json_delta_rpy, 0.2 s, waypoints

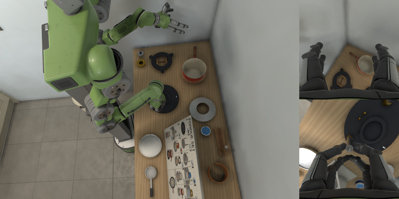R 235 -149 863, 0 0 -100, 80 60 0, 11, tips 18 -12 145, 18 14 146, -18 4 146, -18 -5 146. L 457 201 1163, 79 21 -58, 26 -96 0, 126, tips 18 74 147, 18 -74 147, -18 -74 147, -18 74 147. Base. Camera 202 -607 2040, -1 40 -91, 96 -24 -11

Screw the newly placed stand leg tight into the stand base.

{"right": {"position": {"x": -0.2, "y": -0.6, "z": -0.1}, "grip": 0.00, "thumb": {"thumb_x": 0.0, "thumb_y": 4.5, "thumb_z": -2.5}, "index": {"index_x": 0.0, "index_y": -8.5, "index_z": -3.0}, "middle": {"middle_x": 0.0, "middle_y": -8.0, "middle_z": -4.5}, "ring": {"ring_x": 0.0, "ring_y": 8.0, "ring_z": -4.5}}, "left": {"position": {"x": 0.1, "y": -0.4, "z": 0.0}, "index": {"index_x": 0.0, "index_y": -0.1, "index_z": 0.0}}}
